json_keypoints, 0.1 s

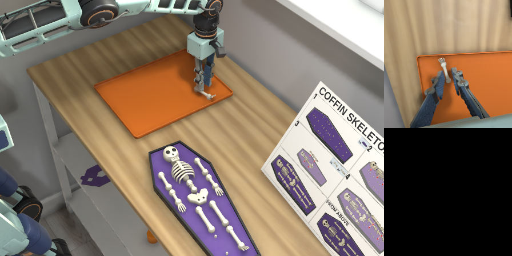R 697 -88 869, 0 0 -100, -98 -18 0, 21. Base. Camera -65 -1081 1930, 41 57 -71, 81 -58 1
{"arm": {"points": [697.1, -88.8, 988.8, 716.8, -84.5, 868.7, 676.3, -92.1, 868.9]}, "base": [0.0, 0.0, 0.000]}

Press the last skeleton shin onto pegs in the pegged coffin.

{"arm": {"points": [703.3, -77.8, 967.8, 723.5, -73.3, 847.8, 683.0, -81.0, 847.8]}, "base": [-0.1, 0.0, 0.000]}
